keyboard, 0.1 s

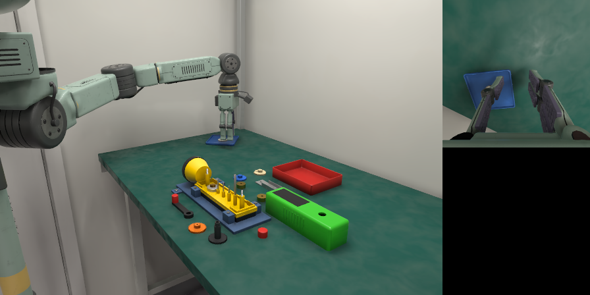R 24 322 1143, 1 100 -1, -32 -1 -95, 48. Base. Camera 376, 0 31 95, 100 2 0

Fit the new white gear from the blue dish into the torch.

> a6 f2 w19 q2
